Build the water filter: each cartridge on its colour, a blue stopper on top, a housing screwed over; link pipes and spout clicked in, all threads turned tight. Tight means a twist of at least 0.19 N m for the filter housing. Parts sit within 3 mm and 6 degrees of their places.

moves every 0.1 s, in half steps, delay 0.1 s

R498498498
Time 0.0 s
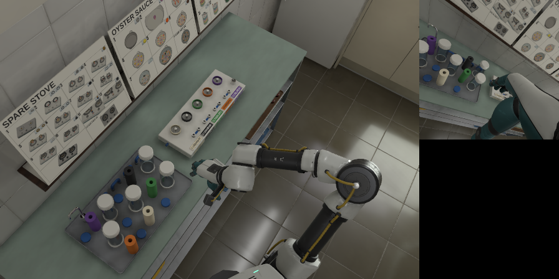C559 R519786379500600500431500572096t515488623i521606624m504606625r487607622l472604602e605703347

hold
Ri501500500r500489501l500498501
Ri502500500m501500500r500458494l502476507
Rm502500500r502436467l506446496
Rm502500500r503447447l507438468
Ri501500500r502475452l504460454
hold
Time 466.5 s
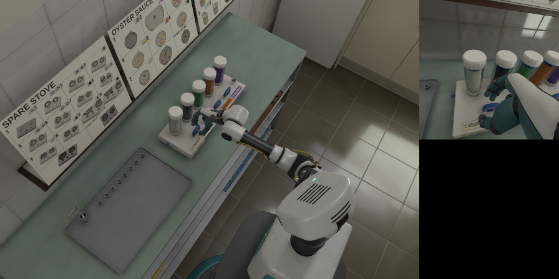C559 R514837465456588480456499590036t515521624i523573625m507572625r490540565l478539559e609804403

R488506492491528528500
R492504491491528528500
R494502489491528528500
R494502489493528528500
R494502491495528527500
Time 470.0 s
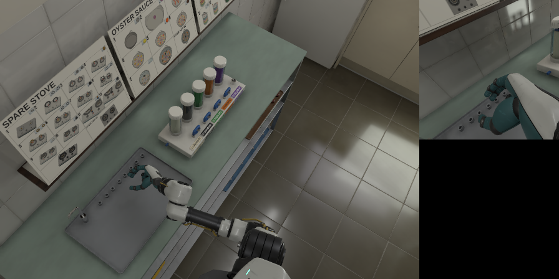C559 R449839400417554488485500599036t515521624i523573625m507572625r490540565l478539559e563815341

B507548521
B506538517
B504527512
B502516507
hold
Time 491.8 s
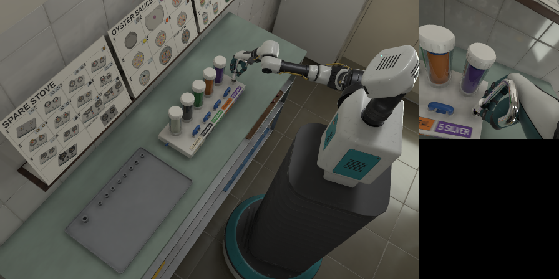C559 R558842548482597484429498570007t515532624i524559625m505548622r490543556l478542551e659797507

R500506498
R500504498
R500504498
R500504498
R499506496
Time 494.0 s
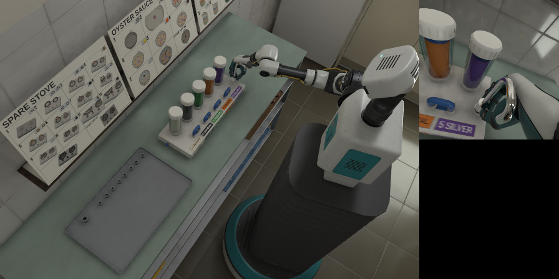C559 R558849548482597484429499570009t516531624i524561626m505549622r490543556l478542551e657801503

Rt500487499i500513499m500519502r500498504l500498504
Rt500490500i500511500m500519503r500499503l500499503
Rt500495500i500507500m501515502r500498507l501498506
Rm501507501r500499504l501499503
Rl500500502
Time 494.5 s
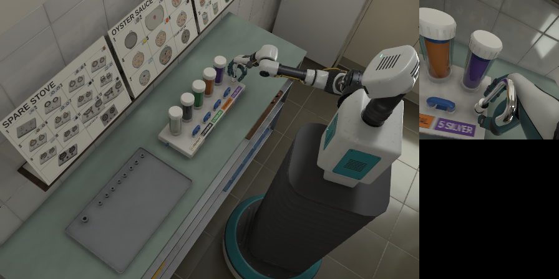C559 R558849548482597484429499570036t515520624i524573626m506570625r490541561l478540555e657801503

Rm500502500r500500502l500500502
R500496498r500500502
hold
Rr500500502l500500502
hold
R500498498495498505500r500500502
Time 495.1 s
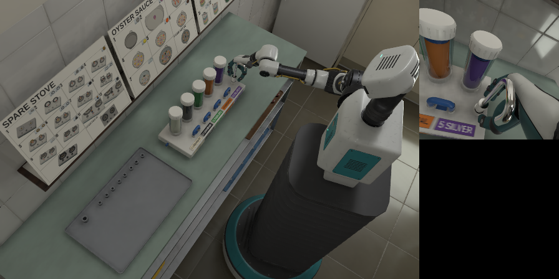C559 R558849548482597484429499570036t516521624i524572626m506572625r490541565l478539559e657801503

R500500498490496510500l501500501
R502500500486494513500
R502498500482492515500
R502498500479490518500
R500498500477490520500
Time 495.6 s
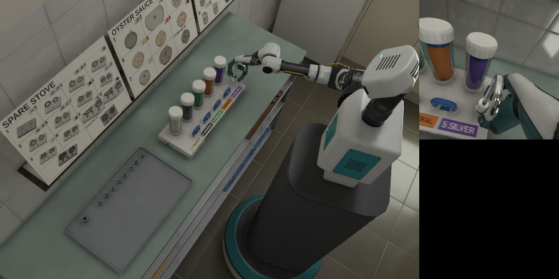C559 R558849548475593472425499567036t516521624i524572626m506572625r490541566l479539560e659797507

R500500500475488520500
R500500500473488521500
R500498500471488521500
R500498500471490521500
R500498500473490519500
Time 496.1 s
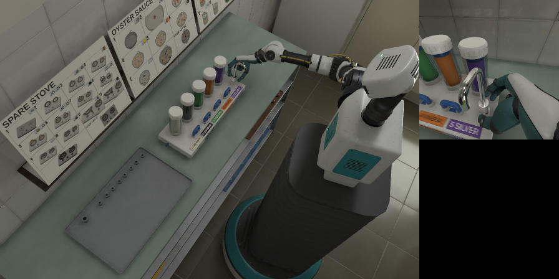C559 R557850548463578450419500559036t516521624i524572626m506572625r490541566l479539560e659791513

R498498498473490519500
R497498496474490517500
R497498496476490514500
R500498498480492512500
R499498496483494509500
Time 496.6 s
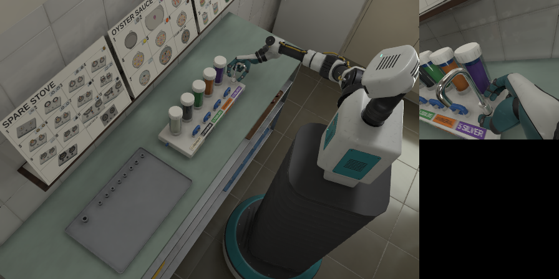C559 R557849547458560431415500552036t516521624i524572626m506572625r490541566l479539560e650791514

R499498496491496506500
R499496496
hold
hold
hold
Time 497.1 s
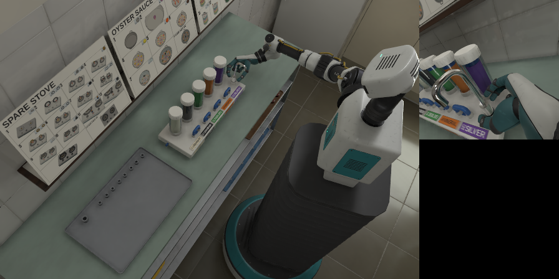C559 R557849547458554427414500550036t516521624i524572626m506572625r490541566l479539560e645791514

hold
hold
R502494498
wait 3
R499498496t499505500i500494500m500496500
R499500494
Ri500494500
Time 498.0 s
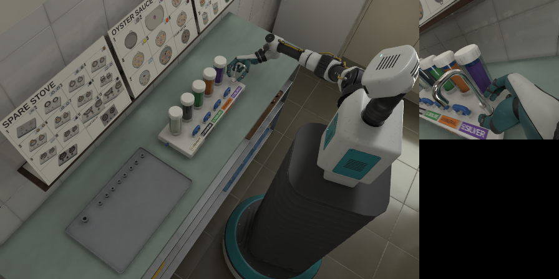C559 R557849547458554427414500550032t515523624i524570626m506571625r490541566l479539560e645791514

Rt500504500i500494500m500496501
Rt500504500i500494500m500496501
Rt500504500i500494500m500495500
Rt500504500i500494500m500494500
Rt500499500i499498500m500494500
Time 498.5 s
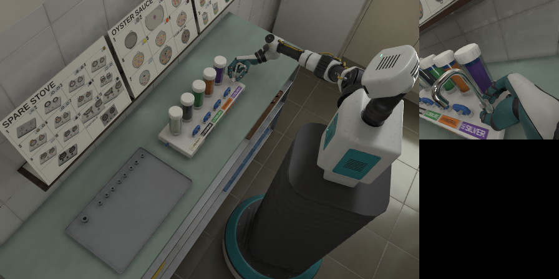C559 R557850547458554427414500550019t515529625i524561626m506564626r490541566l479539560e645791514

Rt500499500m500495500
Rt500503499i499496499m500499499
Rt502517496i499491497m500495497r500500498l500500498
R500496498500498498500t503529490i498485495m499489495r500500497
R500496498498496498500t504537484i497482492m499484492l500500497
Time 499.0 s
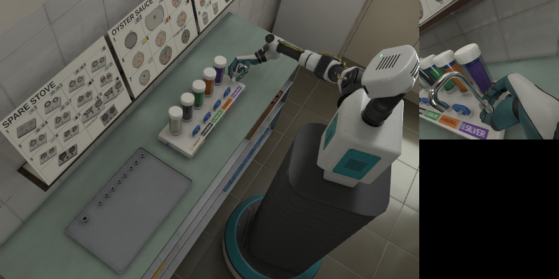C559 R557850547458554427414500550016t515529624i524559626m506560625r490541565l479539559e645791514

R498496500495494497500i496481492r500500497l501500497
R498496500495494497500r500500497
R498496498495494497500i495481492l501500498
R499498496r500500497l500500498
R501500496
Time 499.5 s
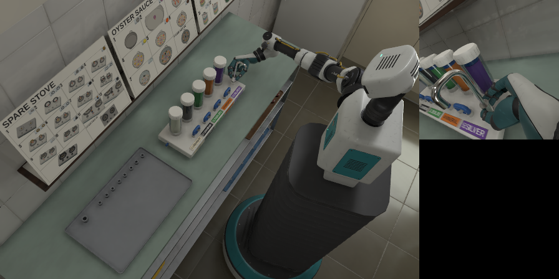C559 R556850547463552423411504546013t514531624i523559626m506560625r491540561l479540555e639791514

Rr499500497l500500498
hold
Rr500501498l500501498
hold
R501500496
R501504496r499501499l500501499
R501508494
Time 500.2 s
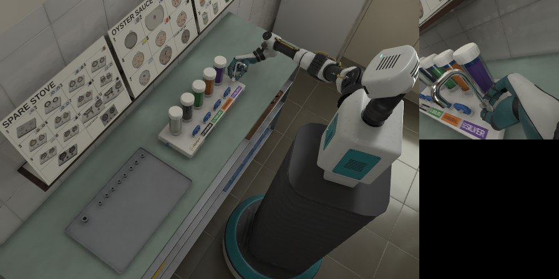C559 R556850547463552423411504546013t515531624i523559626m506560625r491541557l479541552e637791514

R501512494
R501516494t503534485i497479491r500501499l500501499
R501518494
R501518492
hold
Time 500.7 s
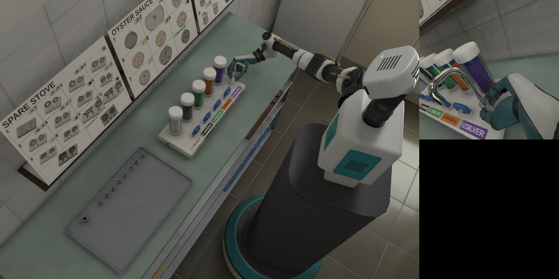C559 R556851547462552423411503546014t516531624i520560626m506559624r490542556l478542551e635791514

R501516494
R501508496
R503500495
R503494495
R504488497t503534485r500501500
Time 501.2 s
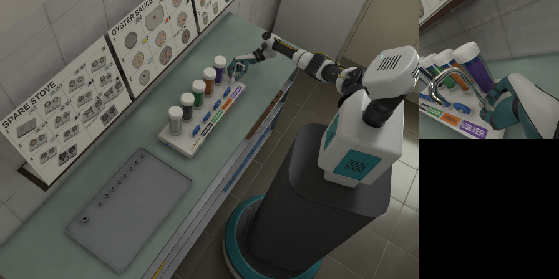C559 R556850547463552423411503545014t516531624i519560626m506559624r490542556l478542551e635791514

hold
R502490498
hold
Rt505535484m500484492
hold
Rt503519494i501488496m500492497
Rt499500500i499500500m499500500
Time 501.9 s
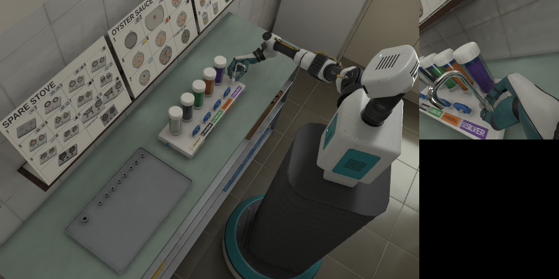C559 R556850547463552423411504546014t515531624i519559626m507559624r490543556l478542551e638791514

Rt500498500i499502500m499502500
Rt500497500i499504500m499504500
Rt501492499i500512499m499511500r500499502l500499501
Rt501490499i502511499m500510500r500500504l501497503
Rt500494500r500499505l500499504
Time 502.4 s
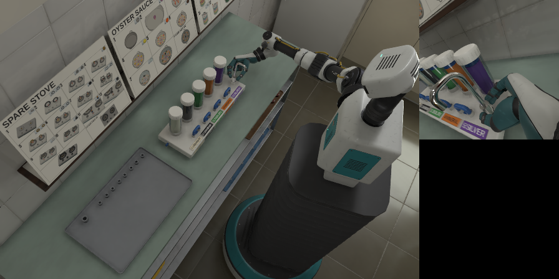C559 R557849547463552423411504546028t515524624i518567626m505567625r490543557l478542551e638791514

Ri504503500m501503500r500497505l501498504
R504492501t500501500i504501500r500497504l501499506
R508484513i503500500r500498503
R518468531t500501500r500500502
R527452550r500500502
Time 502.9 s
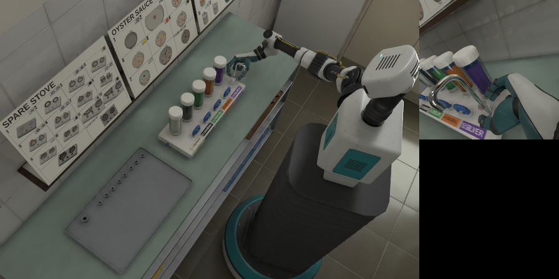C559 R557848549463552423411504546037t515521624i523572625m506572625r490540564l479539559e638790515

R535432561l500500501
R534418557r500500502
R531410553
R528410548
R523420541
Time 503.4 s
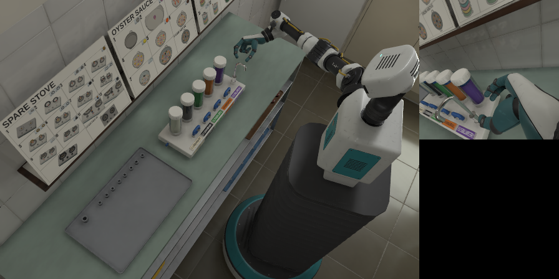C559 R565831565463552423411504546036t515521624i523572625m506572625r490540566l479539560e636779522

R517440528
R510464510
hold
hold
hold
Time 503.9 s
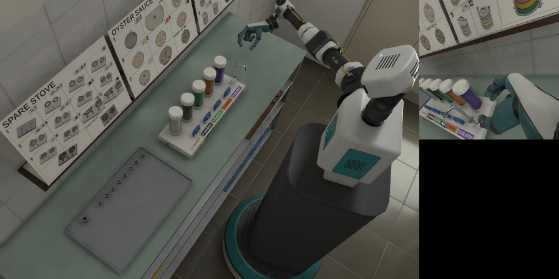C559 R568821571463552423411504546036t515521624i523572625m506572625r490540566l479539560e632771525

hold
hold
hold
hold
hold
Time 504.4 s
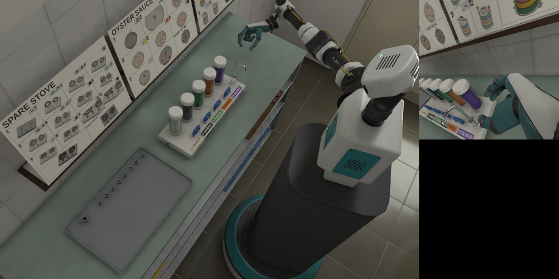C559 R568821571463552423411504546036t515521624i523572625m506572625r490540566l479539560e632771525

hold
hold
hold
hold
hold
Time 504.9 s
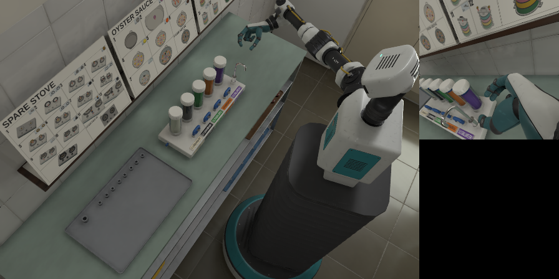C559 R568821571463552423411504546036t515521624i523572625m506572625r490540566l479539560e632771525

done
